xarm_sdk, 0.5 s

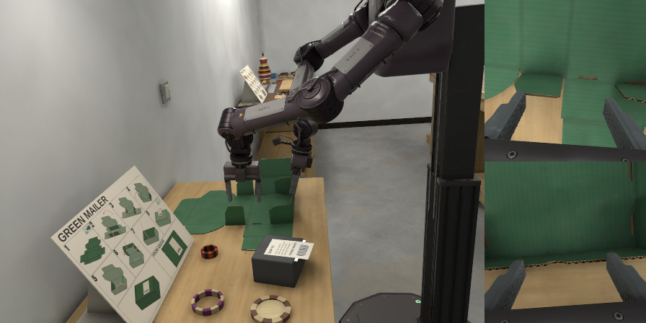R 395 -14 85, 26 0 -97, 2 -100 0, 88. L 545 119 102, 4 -3 -100, -100 -2 -4, 84. Base. Camera 301 1274 639, 19 -92 -33, -98 -16 -11
right.set_servo_cartesian([395.0, -14.2, 85.2, 180.0, -14.9, 1.1])
right.set_gripper_position(678)
left.set_servo_cartesian([545.4, 118.9, 102.0, -177.7, -2.0, -89.2])
left.set_gripper_position(647)
base.move(0.0, 0.0, 0.0)

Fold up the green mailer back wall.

right.set_servo_cartesian([394.4, -16.0, 71.8, 180.1, -14.0, 1.1])
left.set_servo_cartesian([582.0, 118.4, 39.6, -172.1, -1.8, -89.4])
base.move(0.3, 0.1, 0.0)
